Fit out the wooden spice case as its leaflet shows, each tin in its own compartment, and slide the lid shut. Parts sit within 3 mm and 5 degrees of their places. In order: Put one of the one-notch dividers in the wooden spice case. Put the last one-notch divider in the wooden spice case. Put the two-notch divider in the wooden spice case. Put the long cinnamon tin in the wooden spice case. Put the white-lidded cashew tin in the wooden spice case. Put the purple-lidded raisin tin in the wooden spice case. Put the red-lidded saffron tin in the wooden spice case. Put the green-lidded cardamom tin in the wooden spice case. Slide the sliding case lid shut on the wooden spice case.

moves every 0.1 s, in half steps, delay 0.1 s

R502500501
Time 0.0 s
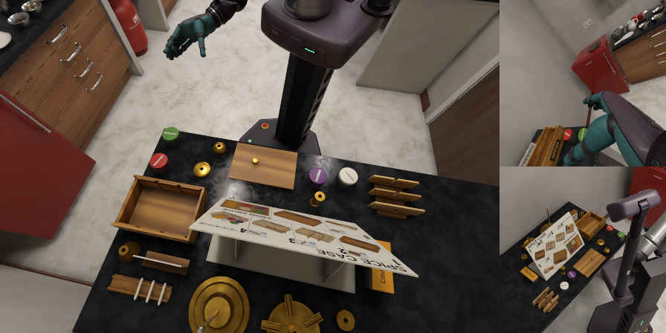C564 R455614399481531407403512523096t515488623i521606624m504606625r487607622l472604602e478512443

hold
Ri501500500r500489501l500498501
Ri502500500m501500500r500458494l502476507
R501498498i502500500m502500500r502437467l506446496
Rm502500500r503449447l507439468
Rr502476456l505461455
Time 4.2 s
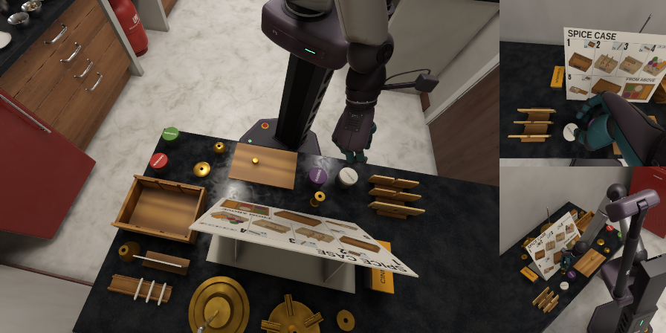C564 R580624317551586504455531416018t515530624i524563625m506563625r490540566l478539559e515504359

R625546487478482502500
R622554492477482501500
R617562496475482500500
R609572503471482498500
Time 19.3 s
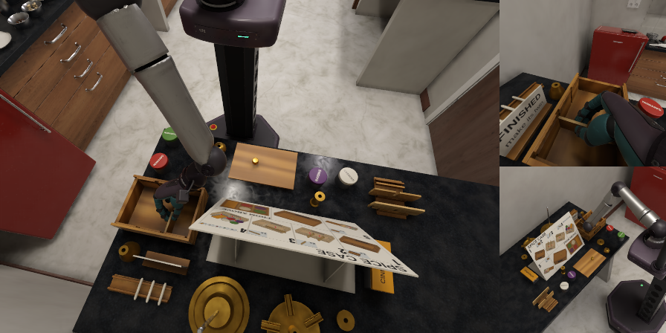C564 R445664289489586450403501523005t515535624i524555625m506555625r490542556l478542551e448548348

R499488502t500491500i500511500m500510500r500500503l500499501
R499478502t500495500i500509500m500508500r500499504l501498505
R499468502r500499508
R499446502i500501500l500499503
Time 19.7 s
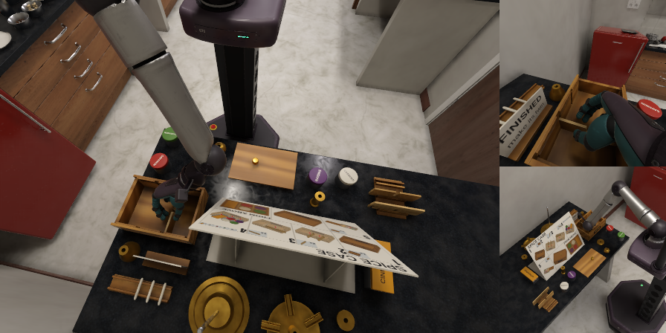C564 R445661289489586450403501523021t515528624i523564625m506564625r490540561l479540555e447546349

R501432503l500500502
R501446503r500500502l500500502
R501472503
Rr500500501l500500502
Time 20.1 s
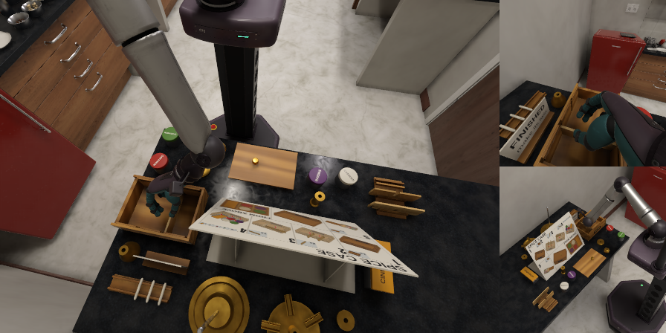C564 R445652289489586450403501523021t515529624i523564625m506565625r490540565l478539558e447538351

hold
hold
R514480503500496500500t501503500i500499500m500499500e497490505
R531460505500492500500t501508498i500496499m500497499r500500498l501500499
R553432507500486500500t500503500i500498500m500499500r499500500l501500500
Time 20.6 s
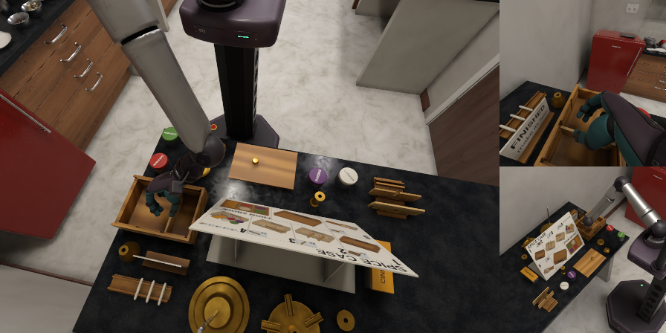C564 R446651289489586450402501522019t515530624i523564625m506564625r490540566l478539559e446536352

R570414510500482500500t500499500i500501500r500500501
R583404510502478501500r500500501l500500501
R594408511502476501500i500501500
R604432512502472501500
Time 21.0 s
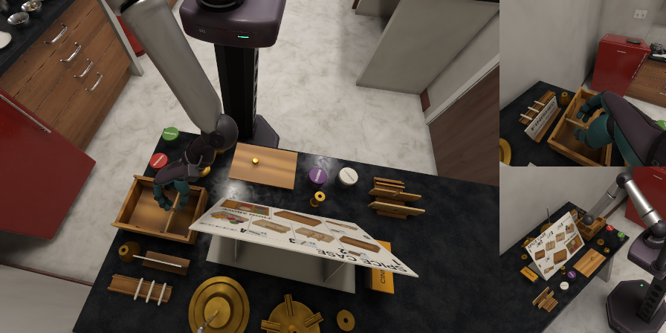C564 R459636290495586449401500510017t515531624i523563625m506563625r490540566l479539559e451523356

R615460513502470501500
R626486515502466501500
R629500514502466501500e547508480
R630510515502466501500
